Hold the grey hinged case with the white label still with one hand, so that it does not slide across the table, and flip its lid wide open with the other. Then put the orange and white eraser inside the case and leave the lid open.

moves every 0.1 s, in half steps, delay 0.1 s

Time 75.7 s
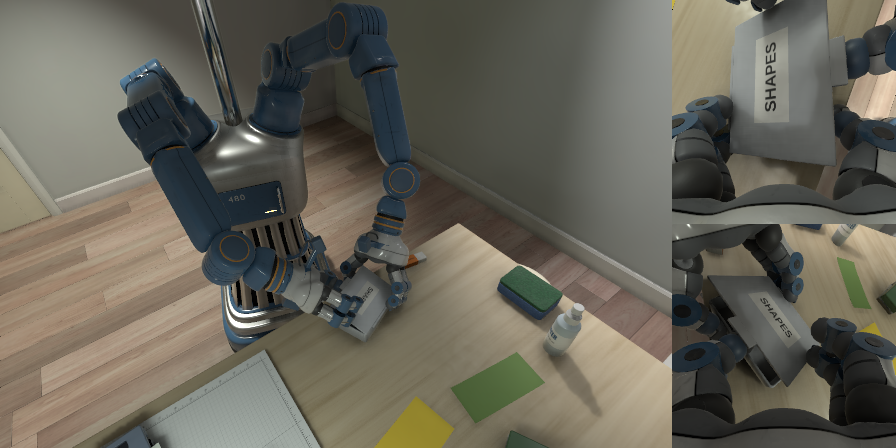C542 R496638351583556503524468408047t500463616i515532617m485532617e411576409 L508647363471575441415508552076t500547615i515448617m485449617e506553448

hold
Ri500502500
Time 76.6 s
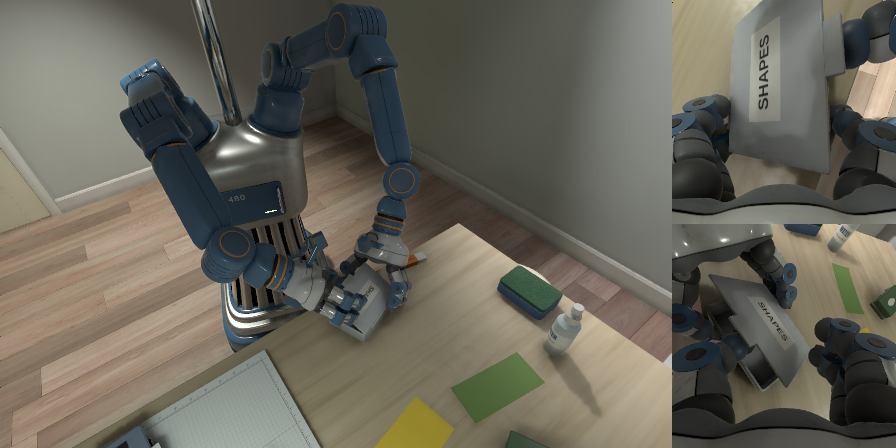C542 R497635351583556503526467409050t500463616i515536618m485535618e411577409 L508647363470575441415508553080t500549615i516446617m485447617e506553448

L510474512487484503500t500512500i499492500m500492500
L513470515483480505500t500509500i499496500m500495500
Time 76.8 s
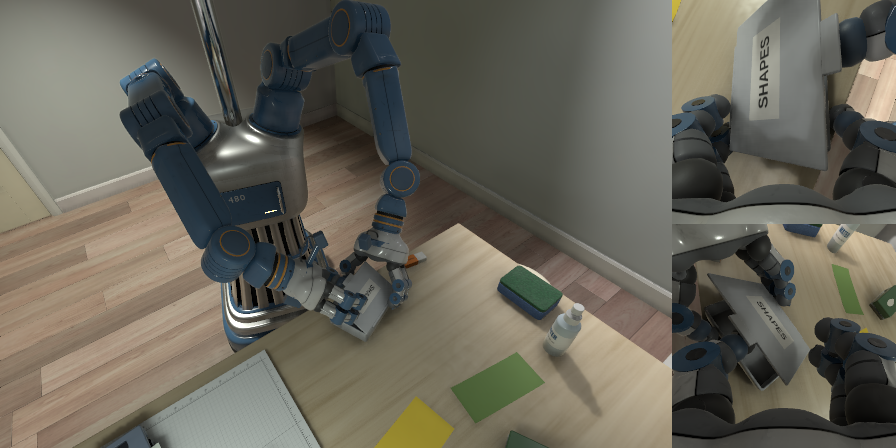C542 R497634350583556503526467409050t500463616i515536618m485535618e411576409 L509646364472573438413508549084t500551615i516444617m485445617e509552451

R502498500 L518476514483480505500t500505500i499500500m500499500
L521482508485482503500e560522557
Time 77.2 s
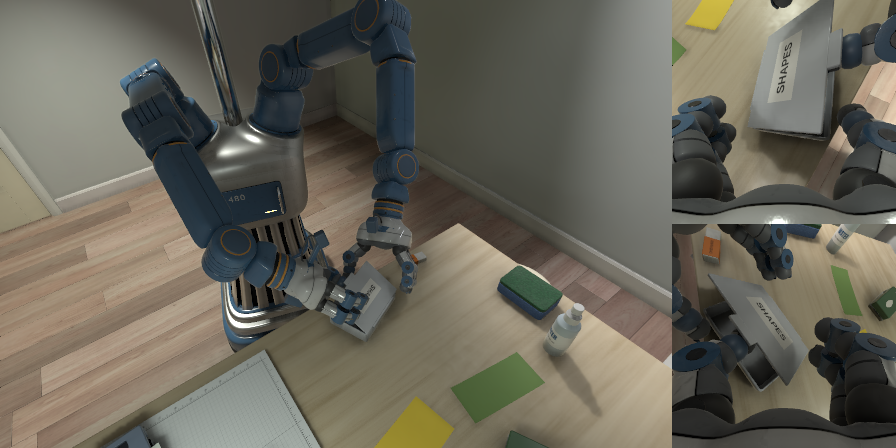C542 R497634350583556503526467409050t500463616i515536618m485535618e412577409 L512641367480564426407511535096t500560616i515441617m485441618e521553463

L517498506489486502500e496494499
R500496500 L514506501492490500500e488494487
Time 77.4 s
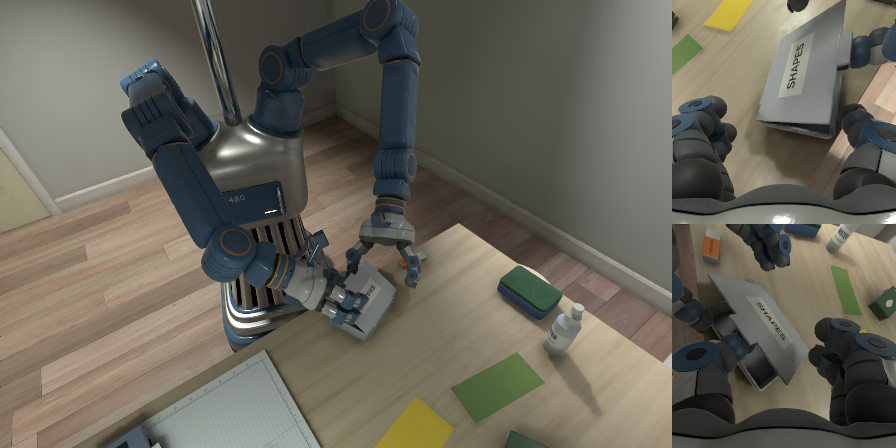C542 R497634350583556503526467409050t500463616i515536618m485535618e412577409 L514640368483561422405511529096t500560616i515441617m485442618e524555467

R500496500 L510516500
R507490497496506499500 L506514499498498500500
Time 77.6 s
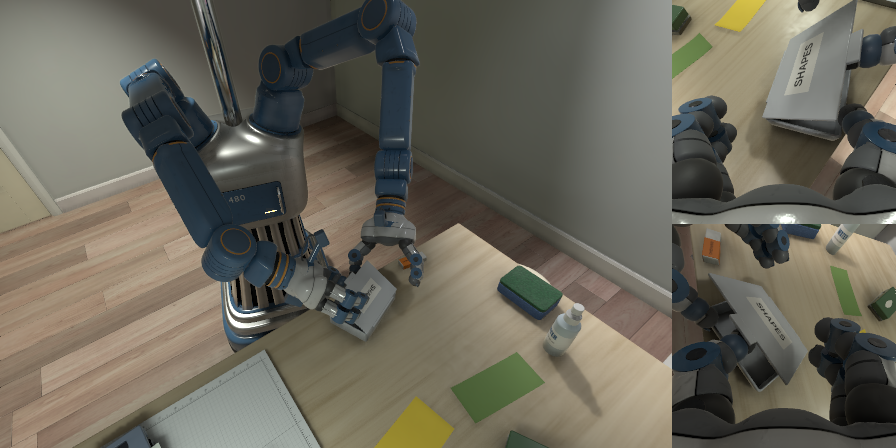C542 R497633350583556503526467409050t500463616i515536618m485535618e412577409 L516641368486558420404511525096t500560616i515441617m485442618e523554466

R510480492495510497500
R515470487491518492500e501464504
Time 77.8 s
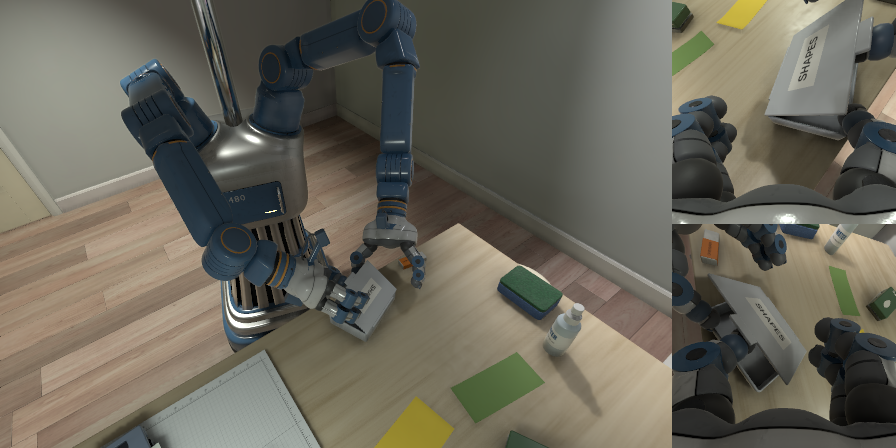C542 R498633350583555501524466409050t500463616i515536618m485535618e412575409 L516642368486557419404511524096t500560615i515441617m485442618e523555465

R522468482490524490500
R527466479488528489500 Lt500499501
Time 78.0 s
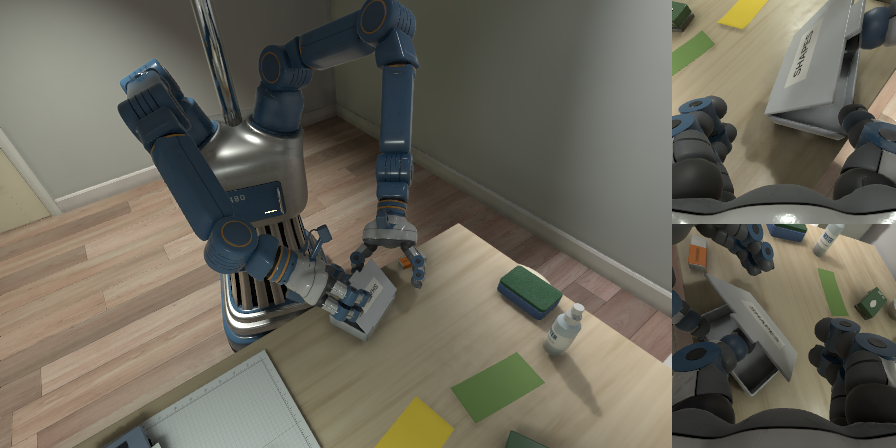C542 R499630349585553495517463409050t500463616i515536618m485535618e412572410 L516642368487557419404511524096t500560615i515441617m485442618e523555465

R531468476486528487500
R536474473486530487500
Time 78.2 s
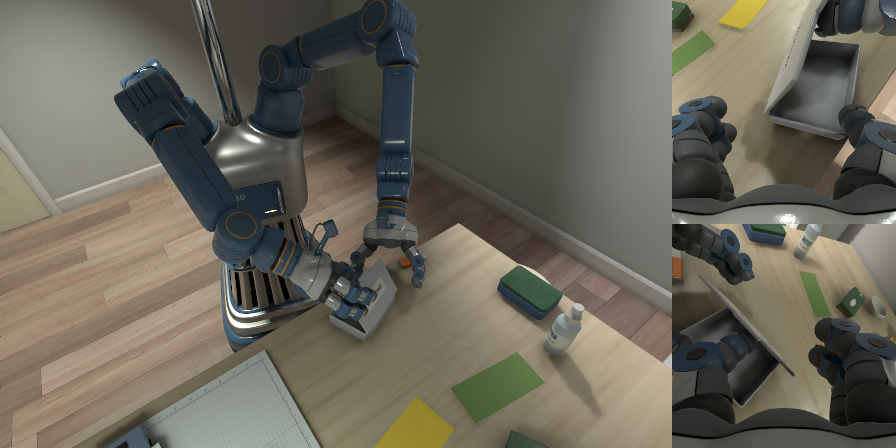C542 R502626346586549483506458409050t500463616i515536618m485535618e411568411 L516642368486557419404511524096t500560616i515441617m485442618e523555465

R538484473488530489500
R531494480490524490500 Lt500498500
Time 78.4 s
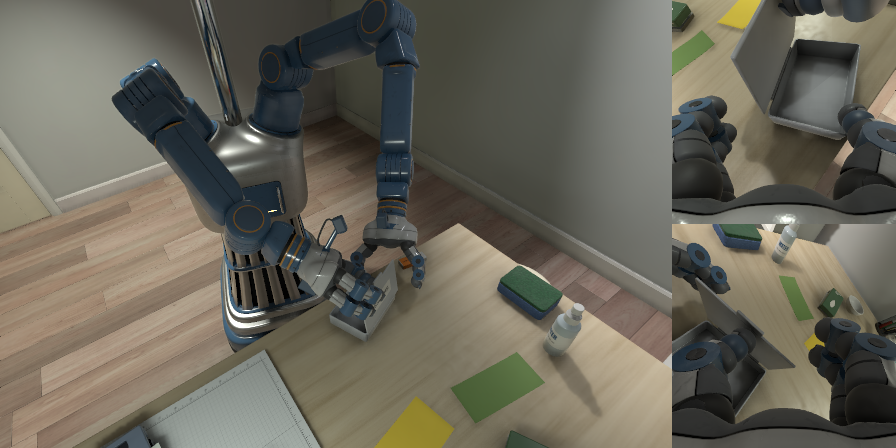C542 R506623344585544472494453412050t500463616i515536618m485535618e411568411 L516642368486557419404511524096t500560616i515441617m485442618e523555465

R519500486491516492500
R520508494495512495500
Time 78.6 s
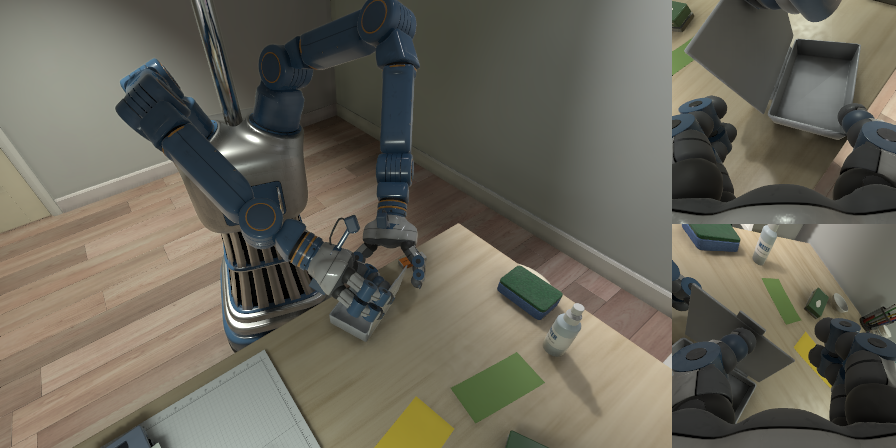C542 R510622341584539462484450415050t500463616i515536618m485535618e411571410 L516642368486557419403511524096t500560616i515441617m485442618e523555465

R527510499495510495500
R518504491495510495500
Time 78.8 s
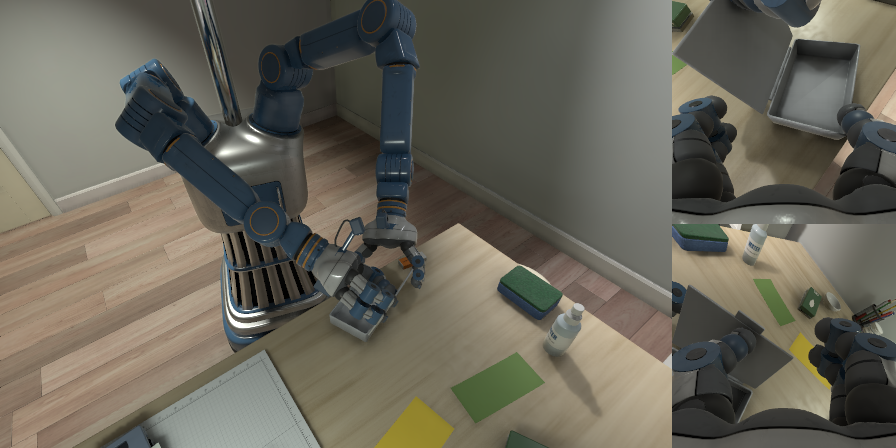C542 R513623341582536457479449417050t500463616i515536618m485535618e409580407 L516642368486557419404511524095t500559616i515441617m485442618e523555465

R511500478493516494500
R519504479489520492500
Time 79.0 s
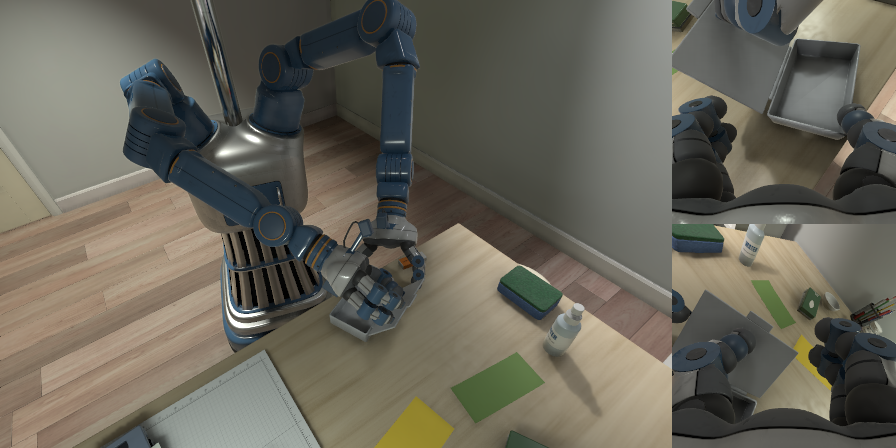C542 R514624340581535454476448418050t500463616i515536618m485535618e408585407 L516642368486557419403511524095t500559616i515441617m485442618e523555465

R520512480490520490500
R517512485494516491500
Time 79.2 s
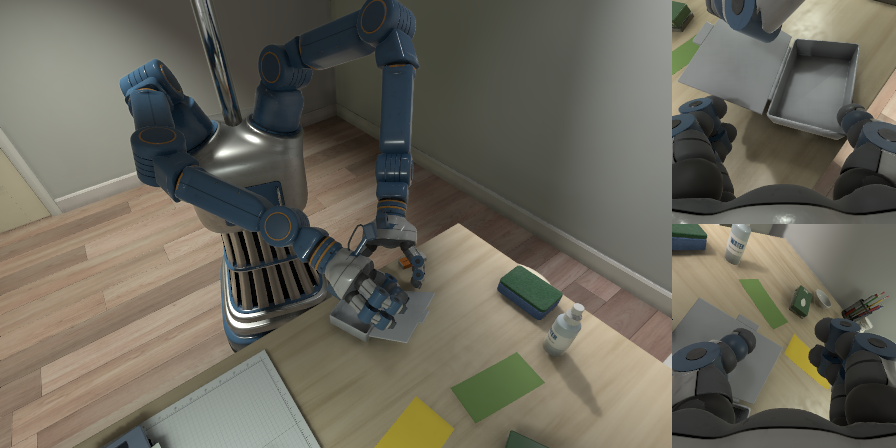C542 R516625338579531447469446422050t500463616i515536618m485535618e408595407 L516642368486557419403511524095t500559616i515441617m485442618e523555465

R512510492495510495500
hold
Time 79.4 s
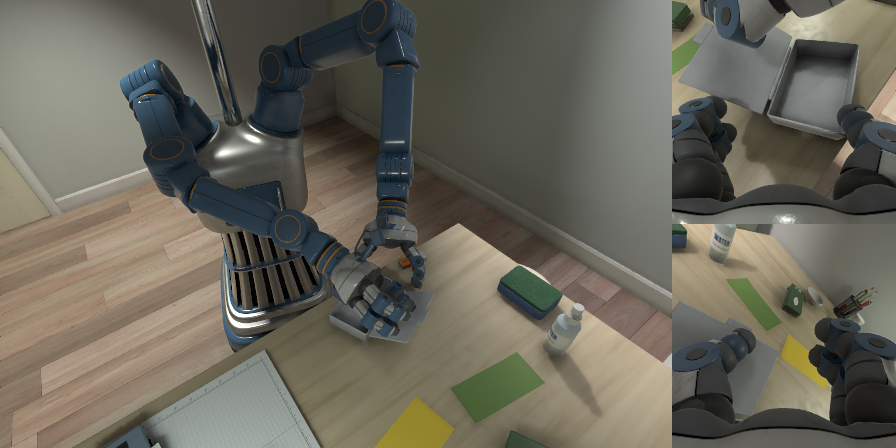C542 R517626336576527441462445425050t500463616i515536618m485535618e412601410 L516642368486557419403511524095t500559616i515441617m485442618e523555465

Lt500500501
hold
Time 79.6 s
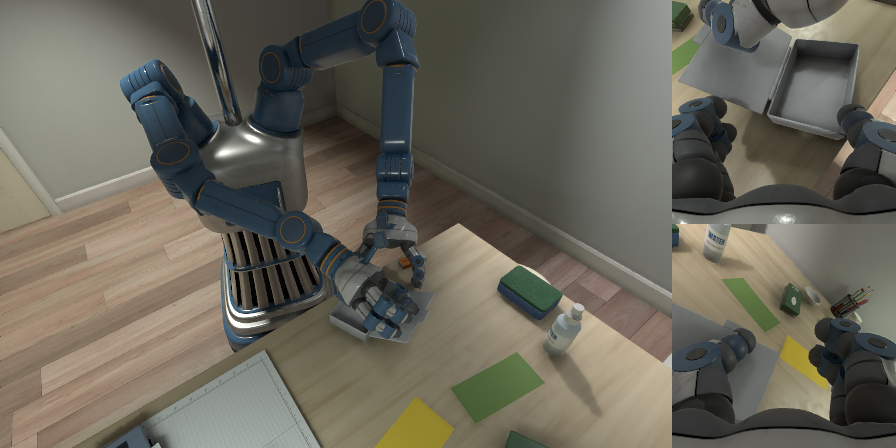C542 R518627336575526439460444427050t500463616i515536618m485535618e413603411 L516642368486557419403511524095t500559616i515441617m485442618e523555465

hold
R487490505 L504492503503502496500t500494500i500507500m500505500
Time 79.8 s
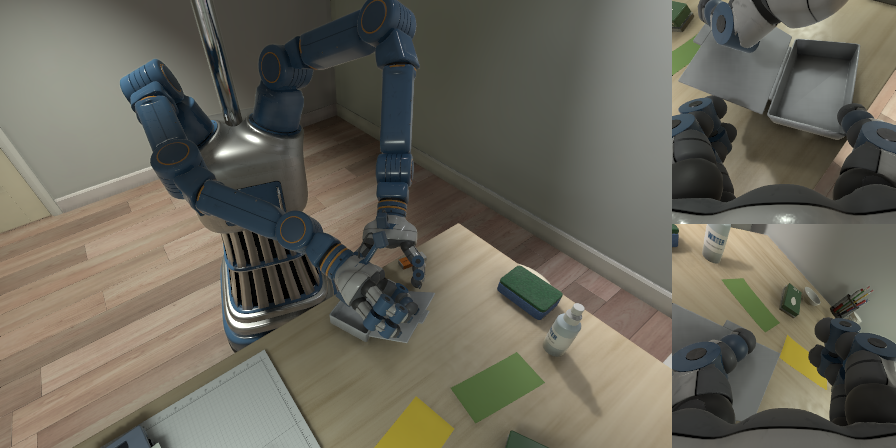C542 R518627336575526439460444427050t500463616i515536618m485535618e413603411 L516642368486557419403511524096t500560616i515441617m485442618e523555465

R471478510 L505484505505506495500t500489500i500512501m500511500
R457470510 L503484507510510492500i500513499m500512499
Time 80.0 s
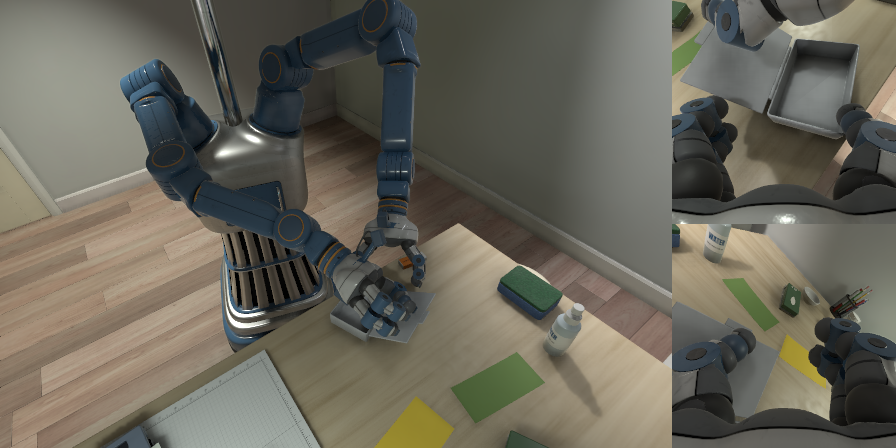C542 R516625336575526439460444427050t500463616i515536618m485535618e411603410 L517641368486559420404511525091t500557616i515444617m485444618e523554466

R451470508e433504476 L507490507513510488500t500489497i500512496m500511497e549546549
R442472503 L514492509515512487500t500489495i500512494m500512495e561574561
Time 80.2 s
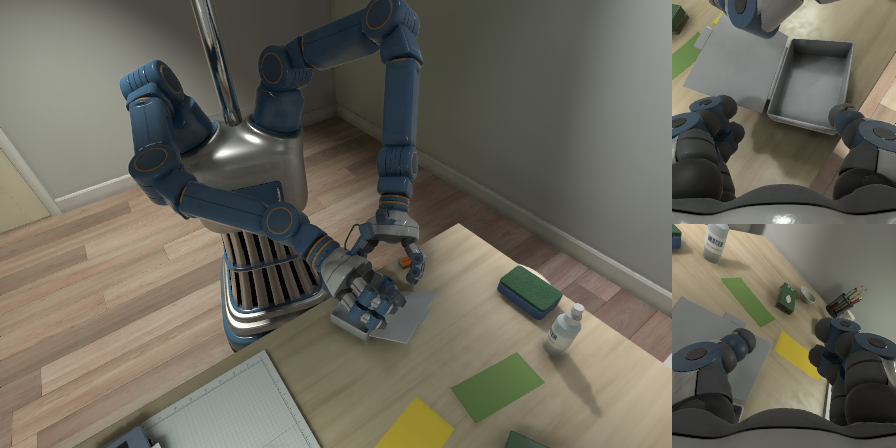C542 R511622337575526439460444427050t500463616i515536618m485535618e404603407 L517639369485562423405513530076t500551616i515452617m485451617e526555469

R427476489 L518490512519516486500t500488493i500513493m500514493e544566546
R411480474 L511492515522520482500t500488493i500513495m500513494e520540520
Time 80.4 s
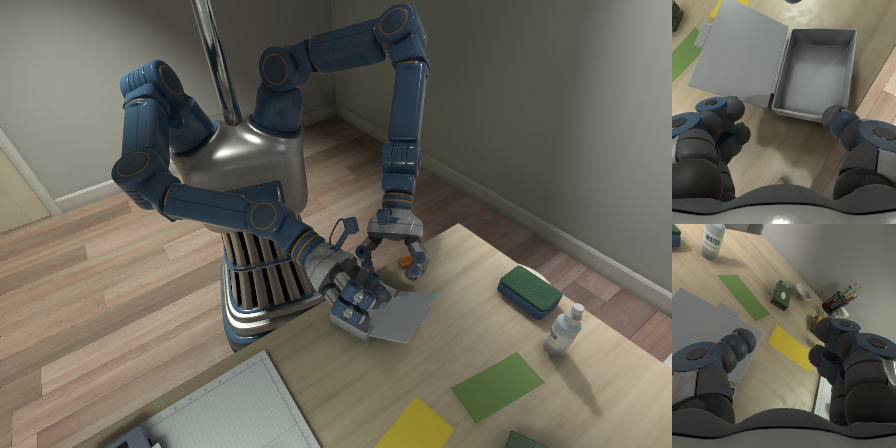C542 R505619337575526439460444427050t500463616i515536618m485535618e396604404 L519639370485568428408516535062t500544613i515459613m485458614e532563475

R403484466 L511496517522522480500t500489495i500511497m500512496e507522504
R405486466 L516500520524522482500t500491498i500504499m500504499e499506494
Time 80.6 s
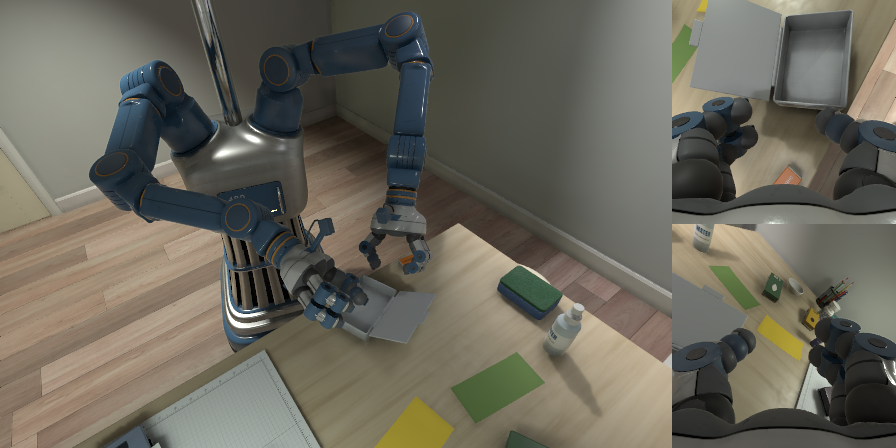C542 R494617334575526439460444427050t500463616i515536618m485535618e387602402 L520638371485575435412519544048t500537609i515467610m485466610e535568478

R414486470500500500500 L520500522524522482500t500496499i500504499m500504499e495498487
R426488475 L520500522524522482500t500499500i500501500m500501500
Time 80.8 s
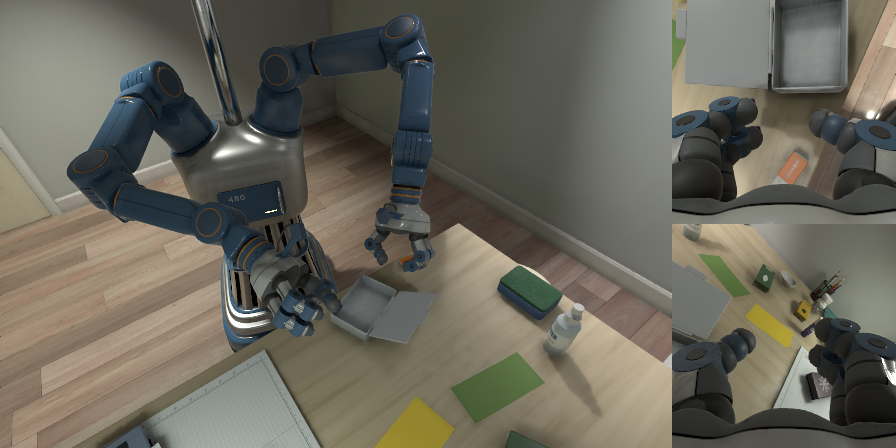C542 R484616330575526439460444427050t500463616i515536618m485535618e378600401 L522638374484581444417520552040t500532608i515470610m485469610e535569478

R445492481 L523504527524520482500t500497499i500504499m500504499
R464494487 L523506527524520482500t500499500i501500500m500501500
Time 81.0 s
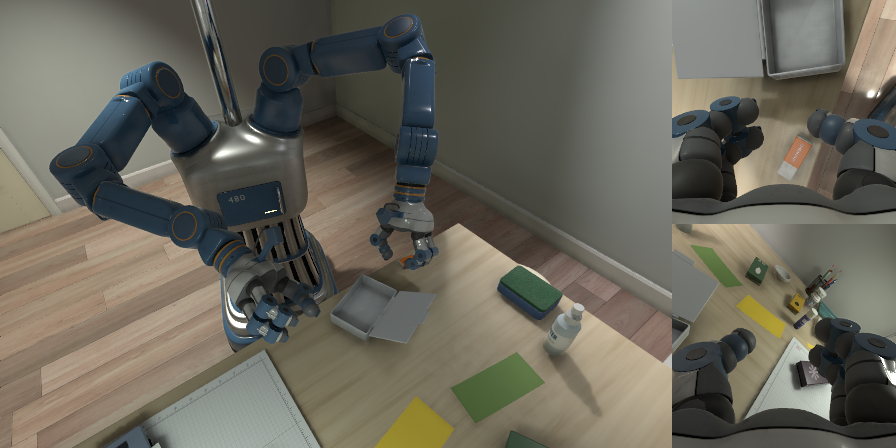C542 R476615328575526439460444427050t500463616i515536618m485535618e371597401 L525638376486587453423521561038t500531608i515471609m485470609e534568476

R483496494 L521506525524520480500t500496498i500503499m500503499
L520506522524520480500t500499500i500500501m499500500
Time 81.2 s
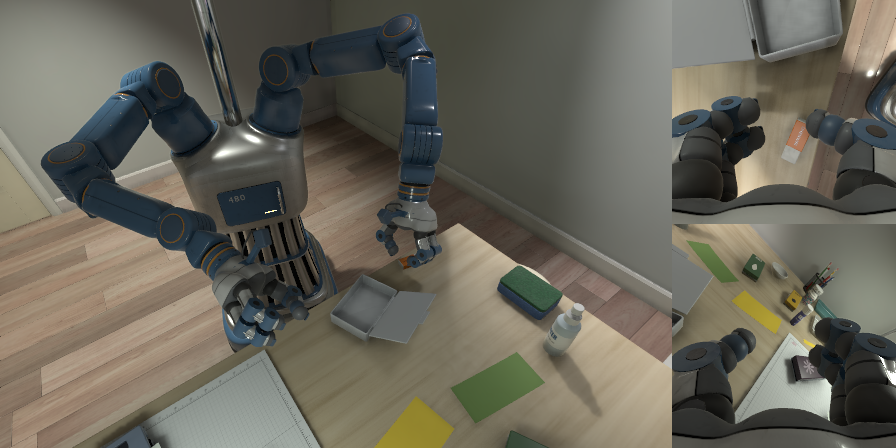C542 R473614326575526439460444427050t500463616i515536618m485535618e368595401 L527639379488592462430520568036t500530608i515472609m485471609e533568475

R500500500 L519508518524520480500
L517510518524520480500m500500501
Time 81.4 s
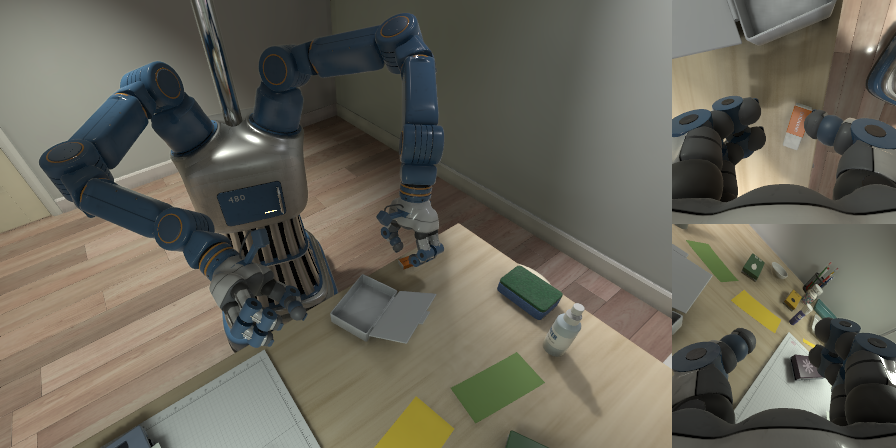C542 R473614326575526439460445427050t500463616i515536618m485535618e367595401 L529640381493595471437518575034t500529607i515472609m485472609e532567472

L511512515524520482500
L510512512524520482500
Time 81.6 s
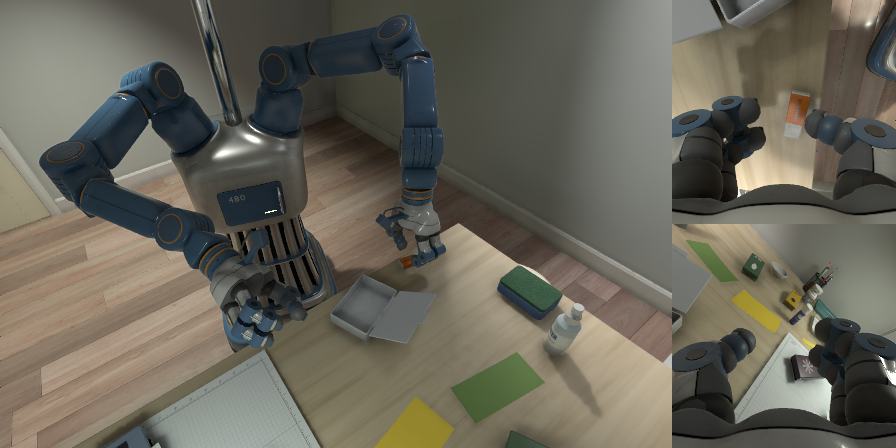C542 R473614326575526439460445427050t500463616i515536618m485535618e367595401 L531641383498598480444515582035t500529607i515472610m485472610e530567469

L508514510522520482500m500501500
L505512507519518486500i500501499
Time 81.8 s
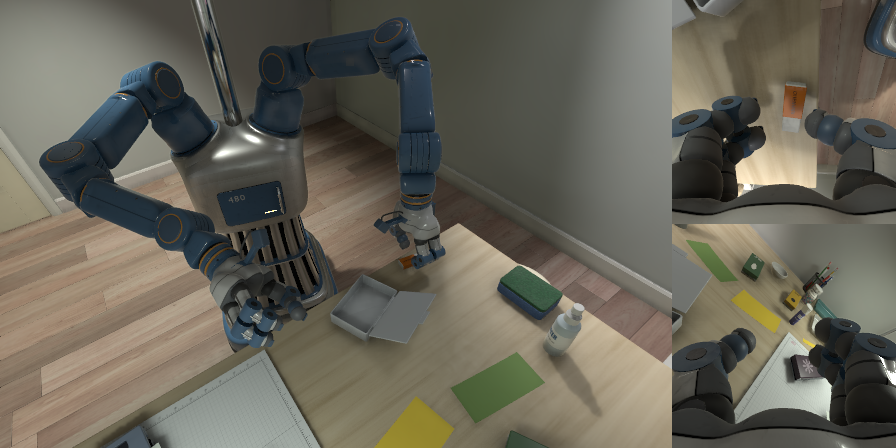C542 R473614326575526439460445427050t500463616i515536618m485535618e367595401 L532643384503599489451511587035t500529608i515472610m485472610e528567466

L503510505515512489500
L501508504510508492500
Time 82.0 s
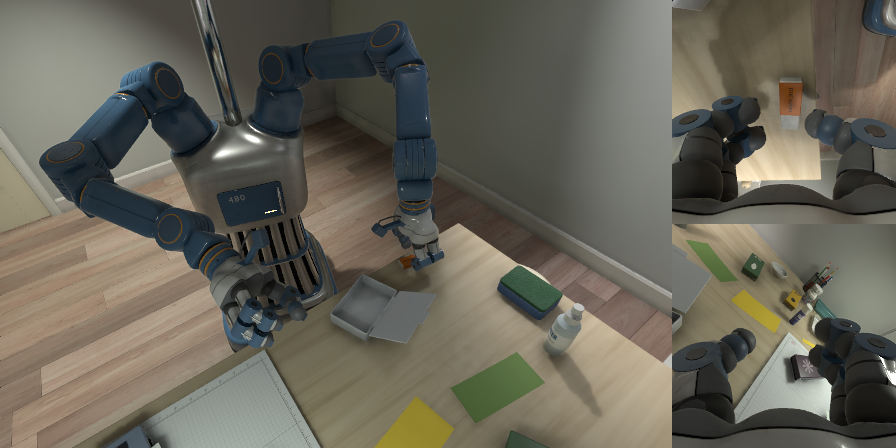C542 R473614326575526439460445427050t500463616i515536618m485535618e367595401 L532644385507600495458507590034t500529608i515472610m485472610e526568462

L502504502505504495500
hold
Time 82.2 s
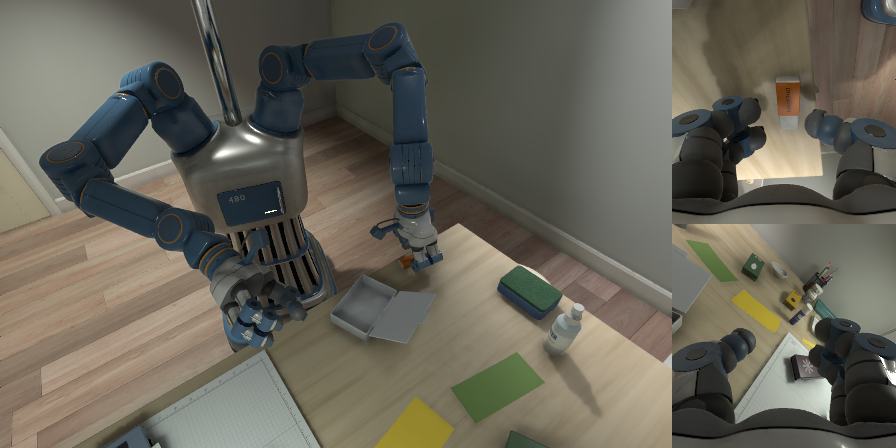C542 R473614326575526439460445427050t500463616i515536618m485535618e367595401 L533645385510599498460506591034t500529608i515472609m485473610e525568460

hold
L498510500500502500500i500501500m500502499
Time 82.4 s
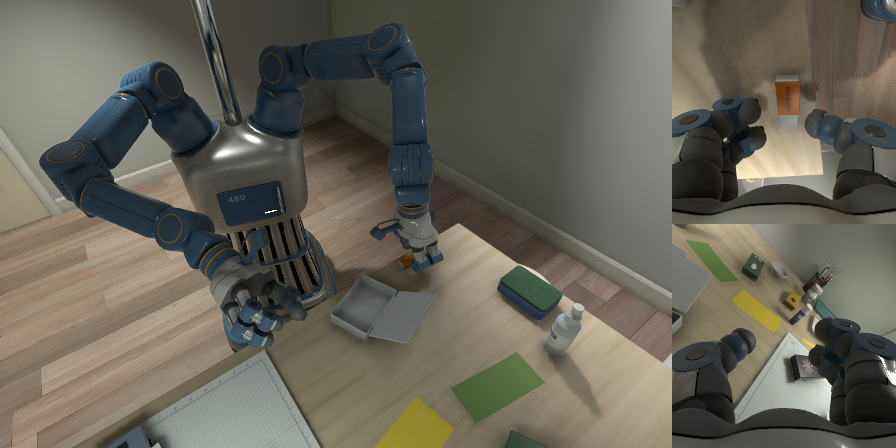C542 R473614326575526439460445427050t500463616i515536618m485535618e367595401 L533645385510599499460505591034t500529608i515472609m485473610e525568460

L498522502t500499500
L498528502t500496498i500503499m500504498
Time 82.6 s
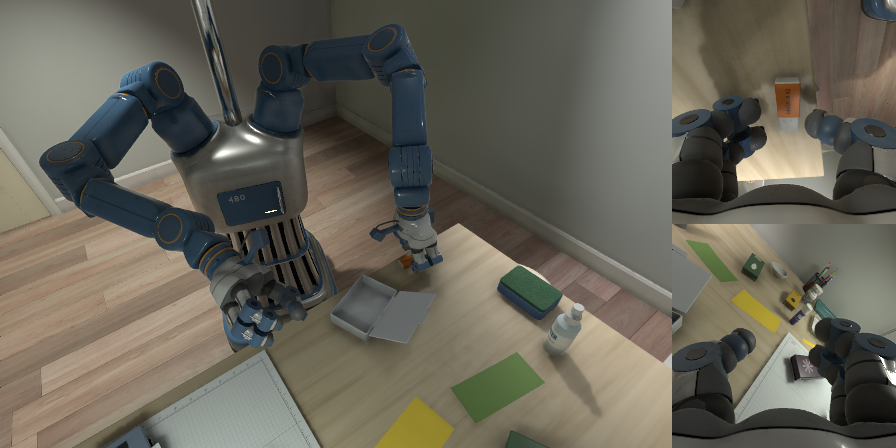C542 R473614326575526439460445427050t500463616i515536618m485535618e367595401 L532647385510599499461505592033t500529608i515473609m485473609e525569460

L500524502t500499500i500501500m500501500
L500514500t500497499i500503499m500503499
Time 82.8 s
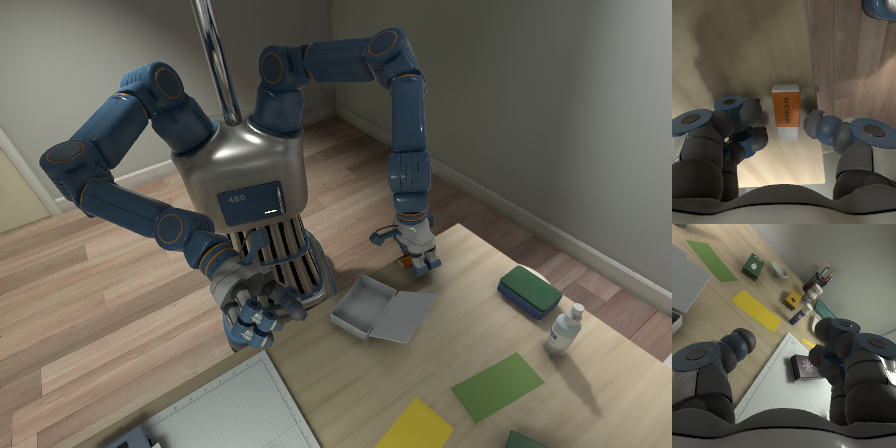C542 R473614326575526439460445427050t500463616i515536618m485535618e367595401 L532650385510599499461505592030t500527607i515474609m485475609e525570459

Lt500500501i500501500m500500501
Lt500498500i500502500m500502500
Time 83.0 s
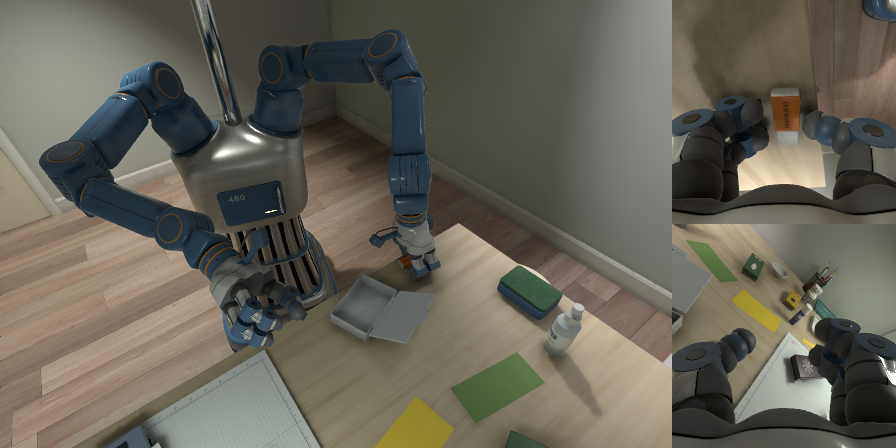C542 R473614326575526439460444427050t500463616i515536618m485535618e367595401 L532650385510599499461505592029t500526606i515475609m485476609e525571459

Lt500501502i500499501m500499501
Lt500499502i500502501m500502501
Lt500497502i500504501m500504501
Li500505500m500505500
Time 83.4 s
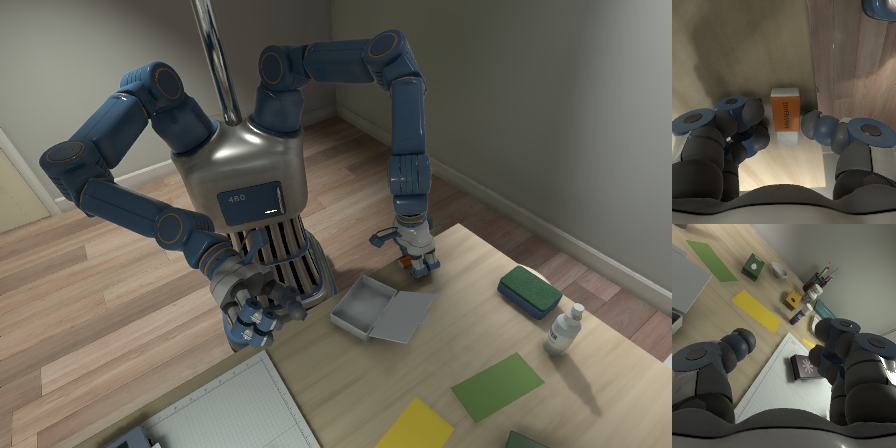C542 R473614326575526439460444427050t500463616i515536618m485535618e367595401 L532650385510599499461505592027t500525607i515475609m485476609e525571459

Lt500496501i500505500m500506500
Lt500496501i500506500m500506500
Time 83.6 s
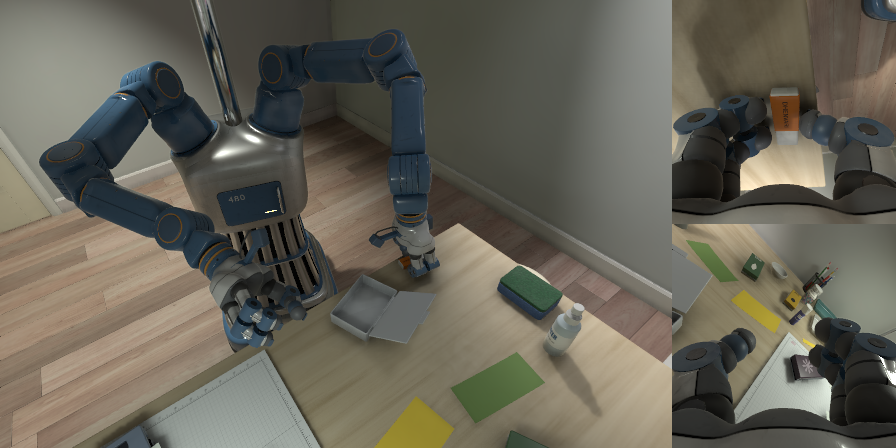C542 R473614326575526439460444427050t500463616i515536618m485535618e367595401 L532650385510599499461505592023t500523607i515478610m485478610e525571459

Lt500496501i500505500m500506500
Lt500501500i500501499m500501499
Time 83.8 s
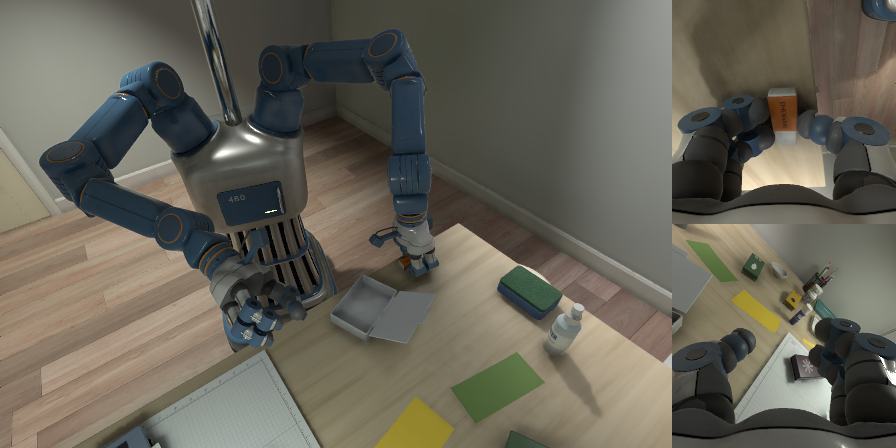C542 R473614326575526439460444427050t500463616i515536618m485535618e367595401 L532650385510599499461505592018t500521608i515481610m485482610e525571459

Lt500499499i500501498m500502498
Lt500497497i500503497m500503497
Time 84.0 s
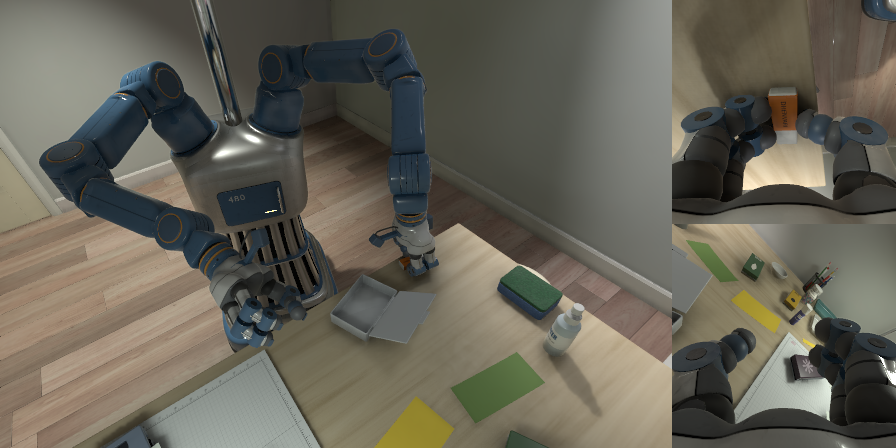C542 R473614326575526439460445427050t500463616i515536618m485535618e367595401 L532650385510599499461505592018t500522608i515481610m485482610e525571459

Lt500496498
hold
